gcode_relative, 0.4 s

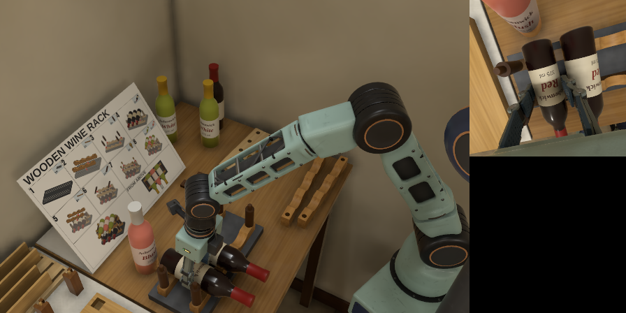R 381 383 79, 10 4 -99, 34 -94 0, 57. Base. Camera -145 724 1070, 53 -47 -71, -65 -76 0

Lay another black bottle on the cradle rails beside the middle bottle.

G91 G1 X0.0 Y0.0 Z-2.0 A0.0 B-0.2 C0.1 S71.8
